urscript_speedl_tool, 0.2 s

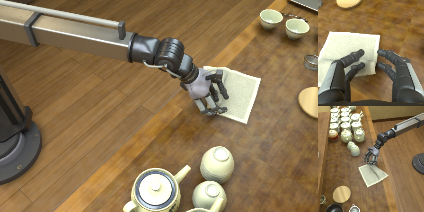R 196 748 591, 66 75 -7, -22 10 -97, 29, tips 18 -23 147, 18 23 147, -18 24 146, -18 -24 146. Camera 791, 1 79 61, 100 -1 0

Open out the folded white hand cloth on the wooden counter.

speedl(in_tool([0.000, -0.010, 0.004, 0.01, -0.02, 0.01]), a=5)
rq_move(213)
set_thumb([0.000, 0.016, 0.000])
set_index([0.000, -0.014, 0.000])
set_middle([0.000, -0.011, 0.000])
set_ring([0.000, 0.010, 0.000])
